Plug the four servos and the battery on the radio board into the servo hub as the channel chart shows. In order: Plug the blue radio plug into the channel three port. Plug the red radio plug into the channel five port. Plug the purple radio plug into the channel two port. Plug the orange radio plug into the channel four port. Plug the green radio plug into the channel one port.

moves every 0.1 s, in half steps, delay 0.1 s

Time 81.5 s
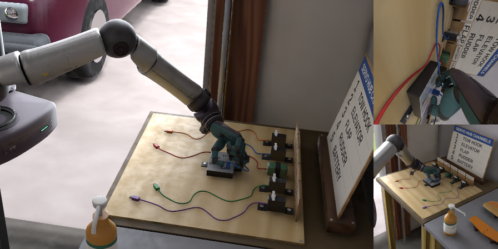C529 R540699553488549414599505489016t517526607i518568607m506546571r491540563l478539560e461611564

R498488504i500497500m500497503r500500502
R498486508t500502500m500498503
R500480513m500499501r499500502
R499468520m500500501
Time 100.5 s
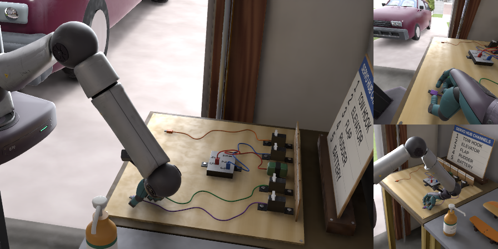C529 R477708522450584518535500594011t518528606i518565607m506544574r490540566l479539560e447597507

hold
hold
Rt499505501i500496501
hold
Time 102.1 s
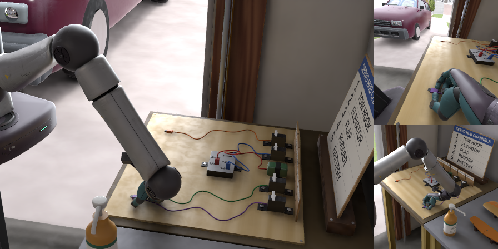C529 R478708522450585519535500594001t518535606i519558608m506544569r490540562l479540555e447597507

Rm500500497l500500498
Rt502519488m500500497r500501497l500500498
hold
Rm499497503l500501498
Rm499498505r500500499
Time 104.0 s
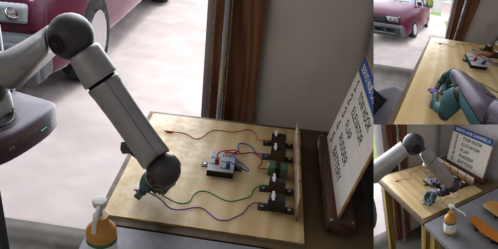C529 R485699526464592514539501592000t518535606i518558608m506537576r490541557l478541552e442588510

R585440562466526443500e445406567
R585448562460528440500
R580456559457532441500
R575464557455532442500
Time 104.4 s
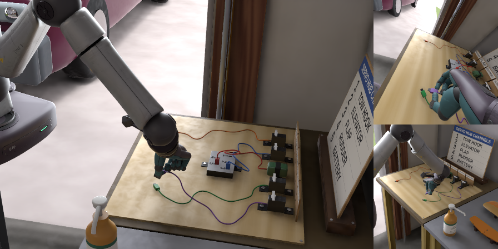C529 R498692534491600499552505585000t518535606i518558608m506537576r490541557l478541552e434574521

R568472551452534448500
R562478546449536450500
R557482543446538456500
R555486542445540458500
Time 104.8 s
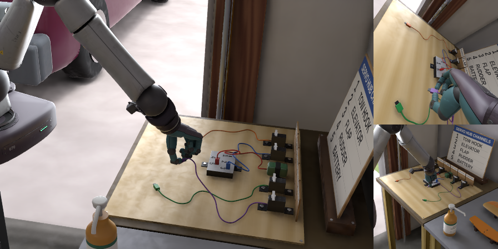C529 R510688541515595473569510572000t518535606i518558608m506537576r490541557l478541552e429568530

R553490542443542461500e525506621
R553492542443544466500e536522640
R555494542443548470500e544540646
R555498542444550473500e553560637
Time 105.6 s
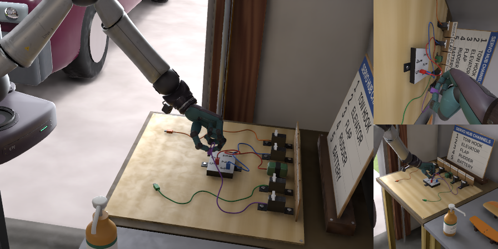C529 R529686552509558419598511519000t518535606i518558608m506537576r490541557l478541552e444583567

R571526559477552478500
R563530553490542480500
R543538535
R524540519
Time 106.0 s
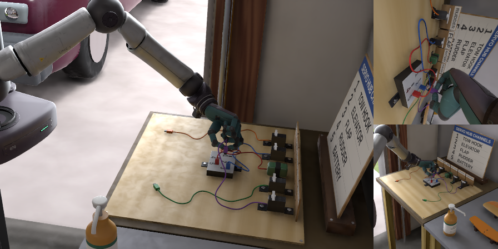C529 R540691561493550414600501493000t518535606i518558608m506537576r490541557l478541552e453603577

R510532507
hold
hold
R498500499
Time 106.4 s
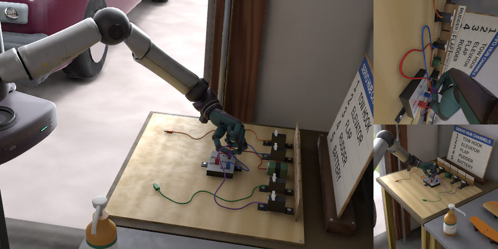C529 R541694562493550413600500492000t518535606i518558608m506537576r490541557l478541552e455608578

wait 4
R496496498
hold
hold
R496498498500502500500
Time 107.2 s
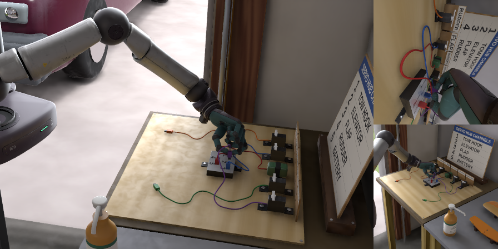C529 R541694562493550413600500492000t518535606i518558608m506537576r490541557l478541552e455608578

hold
hold
hold
R498504499502502496500
R498510499503504495500
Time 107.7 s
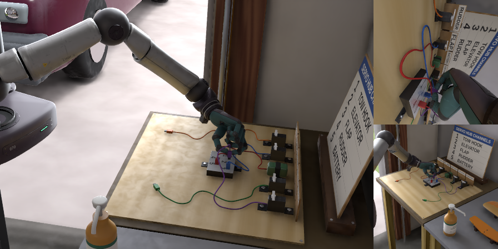C529 R541694561492550414600500491000t518535606i518558608m506537576r490541557l478541552e455608578

R498514499
R496512498
R496510498
R496508498
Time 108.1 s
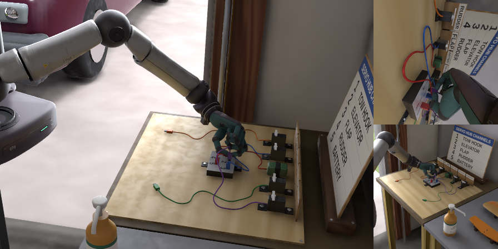C529 R541697561492551414599498490000t518535606i518558608m506537576r490541557l478541552e456610578

R498508499
R498506499
R498506499
hold
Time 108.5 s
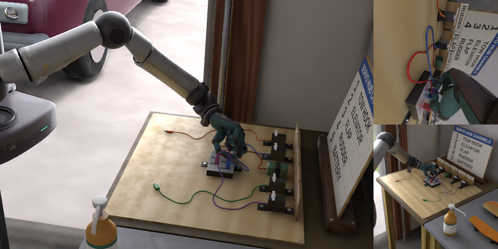C529 R541697561492551414599498490000t517535606i518558608m506537576r490541557l478541552e456611578

hold
hold
Rm500499505
Rm500504510
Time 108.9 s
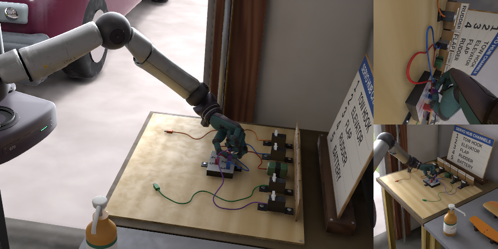C529 R541698561492551414599498490000t517535606i518558608m506537577r490541557l478541552e456611578

Rm500504510
Rm500505510
Rm499505510
Rm499505509
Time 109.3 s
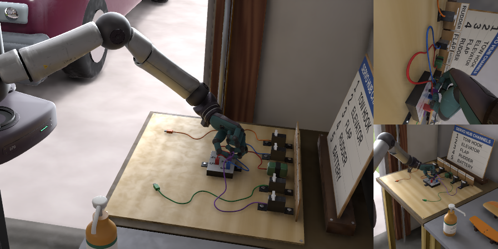C529 R541698561492551414599498490000t517536606i518558609m506540587r490541557l478541552e456611578

Rm499504508
Rm500502506
hold
hold
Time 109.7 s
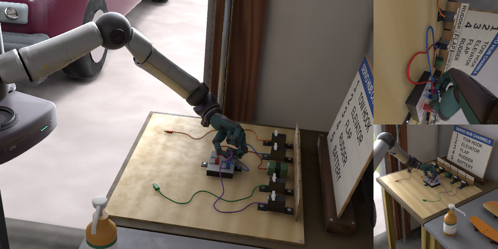C529 R541698561492551414599498490000t517536606i518558609m505543596r490541557l478541552e456611578

hold
Rm500495501
hold
Rm500496502
Rm500498503
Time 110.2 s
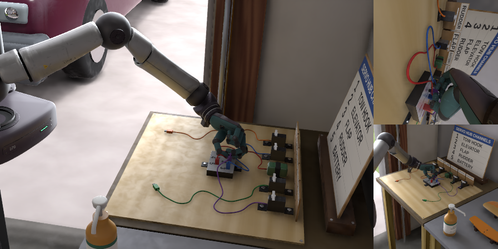C529 R541698561492551414599498490000t517535606i518558608m506539597r490541557l478541552e456611578

Rm500499504
Rm500500504
hold
hold
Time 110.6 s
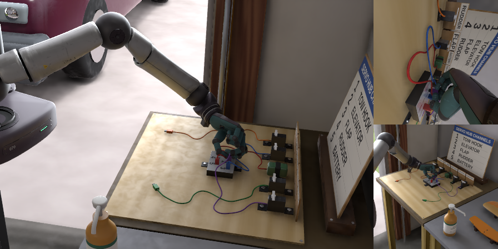C529 R541698561492551414599498490000t517535606i518557609m506538599r490541557l478541552e456611578

hold
R496506500
R494510499
R494514499
R494518499
R496520500
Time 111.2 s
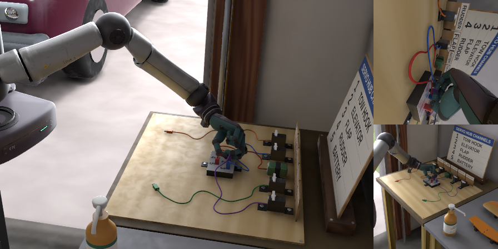C529 R541698561492551414599497490000t517535606i518557609m506538599r490541557l478541552e456612578

R496522500
hold
hold
hold
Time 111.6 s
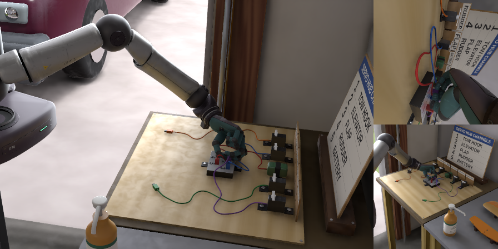C529 R541699561493551414599497490000t517535606i518557608m505537600r490541557l478541552e457613579

R496514500m499501505
hold
Re496510518
Rm500502506e490510529
Rt502513493i503486491m500502500r500500504l501499504e487510536
R496508500t501493501i499510499m501509470r500500508l501498508
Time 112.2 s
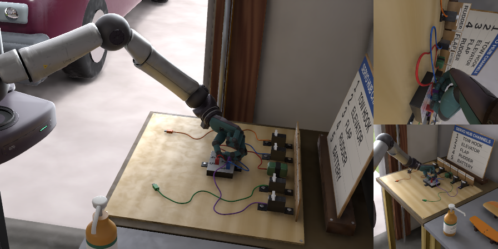C529 R541699561492551414599497490000t517535606i518557608m505537601r490540558l478541552e455613582

R496500498t501491501i499511499m501511468
R496492498t501490501i498512499m501509477
Ri499504500m500502497r500500502
R496486500t501497500i500499500m500497503
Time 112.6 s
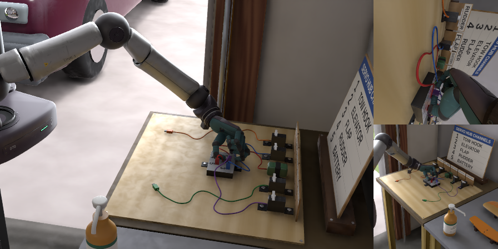C529 R541699561492551414599498490017t517525607i517568607m506546571r490540566l479539560e454612583

R496490503t500502500i500497501m500497504
R498486508t500504500
R501480512
R502468519
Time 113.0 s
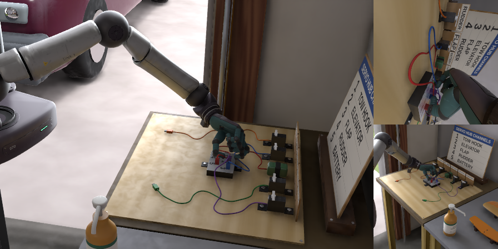C529 R541698562492551414599498490012t518528607i517566608m506544574r490540566l479539560e454611583

R502456528
R489448537504492500500
R469444545508482502500
R449450549518466504500
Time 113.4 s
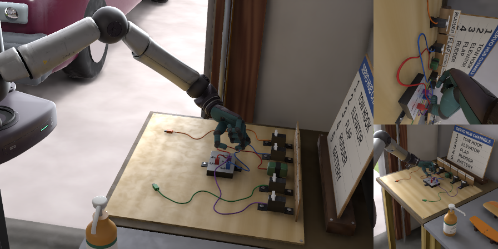C529 R541691567495552415600498493011t518529607i517566608m506544574r490540566l479539560e452606583

R436460553528450507500
R432470552539442510500
R436480549547440514500
R441486543552442517500
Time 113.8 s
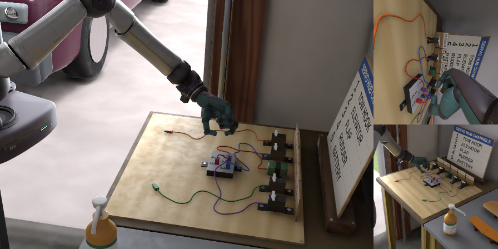C529 R531686577517569429597502525011t518529607i517566608m506544574r490540566l479539560e442586578

R448490539554444517500
R451494536555444520500
R455496533555446525500
R458500531555448529500e477466451
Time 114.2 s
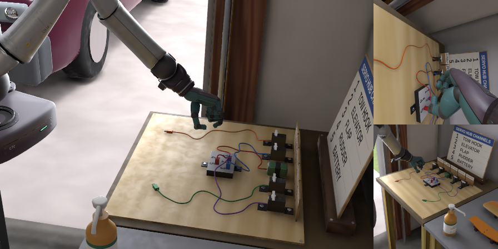C529 R525686584525587458585501552011t518529607i517566608m506544574r490540566l479539560e435574567

R461500530554450531500e485482481
R463500531553452533500e498496490
R462502533550452538500e516510486
R456508530546450543500e535524479
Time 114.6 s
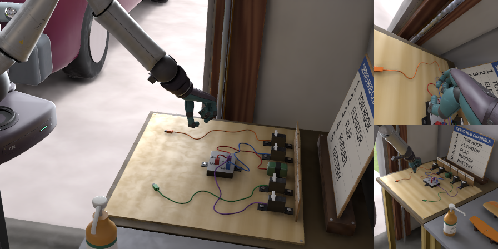C529 R519687591515598490569497573011t518529607i517566608m506544574r490540566l479539560e434572563

R455512533543450548500
R451516536538450550500
R448522543534450554500
R441528547528450556500
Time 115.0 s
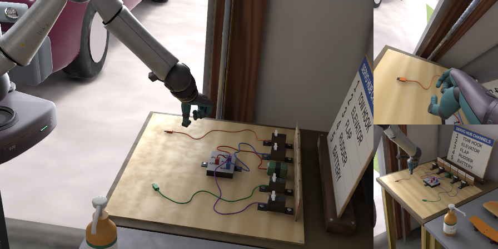C529 R510690598489599511548496588011t518529607i517566608m506544574r490540566l479539560e441578561

R437534551525450559500
R433538554518454558500
R436542553511458554500
R447546545506466543500e545588531
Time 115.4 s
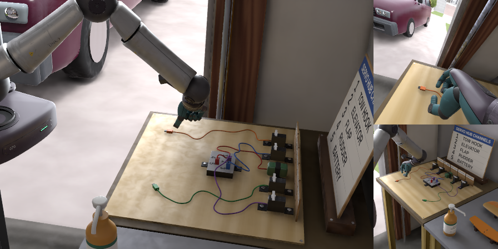C529 R501694605460591514528498596011t518529607i517566608m506544574r490540566l479539560e452591562

R463548531502478528500e533572527
R477538515
R488524505
hold
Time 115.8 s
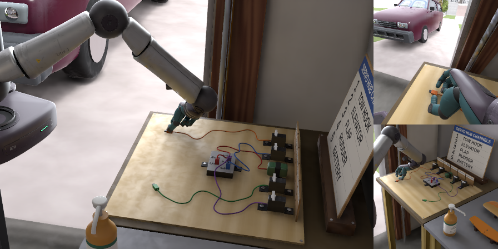C529 R496701609448585510519500598011t518529607i517566608m506544574r490540566l479539560e456600565

hold
R497500501500500500500
hold
hold
R500508504
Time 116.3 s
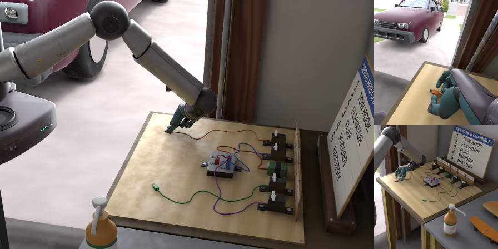C529 R496701609448585510519500598011t518529607i517566608m506544574r490540566l479539560e456600566

R502524514
R502536519
R501540516
R498532508
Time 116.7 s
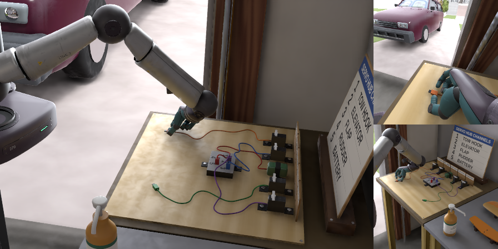C529 R496707612448585510519500598011t518529607i517566608m506544574r490540566l479539560e457604567

hold
R496508498
Rt499499500
Rt499501499i500497499m500500499r500500499l500500499
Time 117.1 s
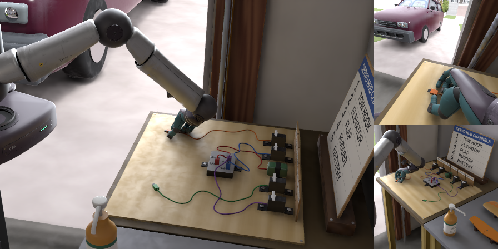C529 R497708612448585510519500598011t518528606i518565607m506544574r490540566l479539559e458606567

Rt499504498i501494498m500500497r500500497l500500498
Rt499506498i501492498l501500497
Rt500512496i502488495m500500497r500500497
Rt502517493i503484492m500500497r500500497l501500497
Rt502517492i503485491m500500497r500500497
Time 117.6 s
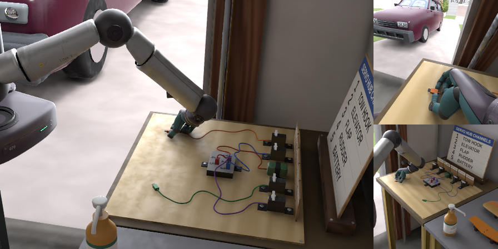C529 R497708612449585510519500598002t518534604i519558606m506544570r490540563l479539557e458606567

Rt502517491i503484491m500500497r500500497l500500498
Rt502517490i503483490m500500497r500500497l500500498
Rm500500497l500501498
Rm500500497r500501497l500501498
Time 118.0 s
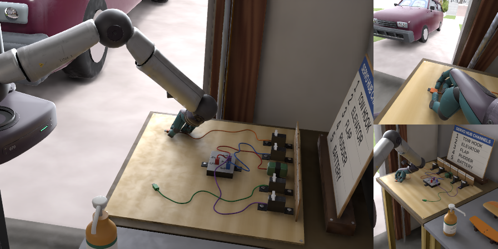C529 R497708612448585510519500598001t518535605i519559606m506544566r490540559l479539554e458606567

hold
Rt502517490m500499499l500501499
Rm499499506
hold
Rm499499506
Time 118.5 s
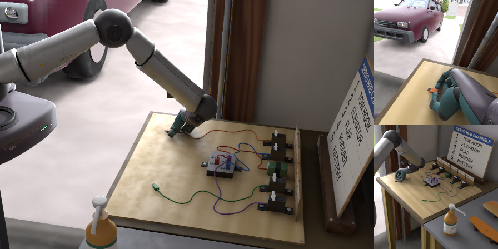C529 R497708612448585510519500598000t518535605i519558607m506543567r490541557l479541552e458606567

Rm500498504
Rm500497504
Rm500497504
Rm500498504
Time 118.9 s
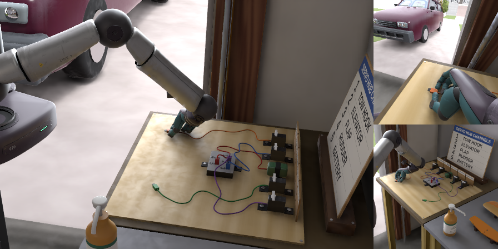C529 R497708612448585510519500598000t518535605i519558607m506538575r490541557l479541552e458606567

hold
hold
R496488498
R498470495499502497500
R511446481499512488500
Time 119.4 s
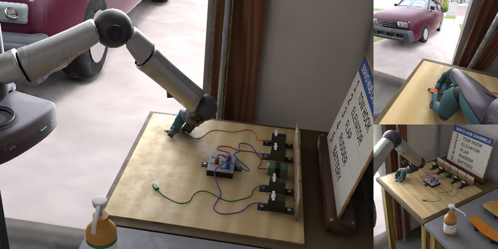C529 R497706612449585510519500598000t518535605i518558607m506538576r490541557l479541552e458605566

R527430464496524476500e462416482
R540426446493536461500e447396476
R546434438486544451500e435390479
R546442438481548448500e427394484
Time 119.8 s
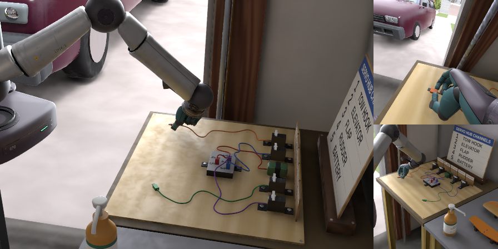C529 R503697606465593514534498594000t519535605i518558607m506538576r490541557l479541552e451590563

R543452439475550447500e426404493
R539460443470550447500e426418501
R536468449465550449500
R532474453459550451500
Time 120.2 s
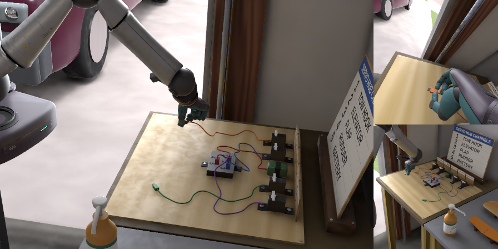C529 R512690596498600503560499580000t519535605i518558607m506538576r490541557l479541552e439576562

R530478457456550454500
R527482460452550457500
R525486463450550460500e464488556
R526488466447550463500e473504574
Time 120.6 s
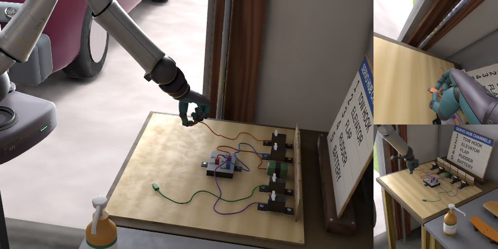C529 R517688590516597480577500564000t519535606i518558607m506538576r490541557l479541552e432571567

R526492466445550466500e485520582
R527496464443550472500e498536581
R527498462443552476500
R532500462443554479500
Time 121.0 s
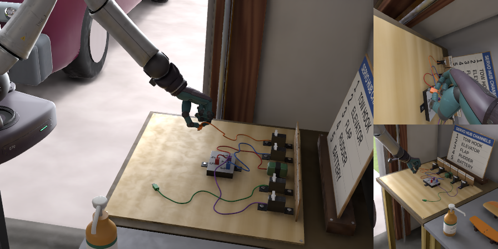C529 R522686582521581444593502537000t519535606i518558607m506538576r490541557l479541552e430575579

R533504460444556482500
R539510457446558483500
R543514450449558486500
R545522444457556488500
